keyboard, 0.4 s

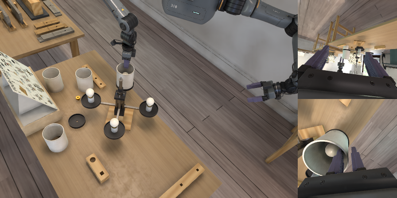R -26 876 965, -1 100 0, 10 0 100, 24. L 679 836 777, -76 62 20, -26 0 -97, 94. Base. Camera 1145, 10 77 63, 99 -12 0

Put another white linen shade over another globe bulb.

R> a3 r32 e1 z10
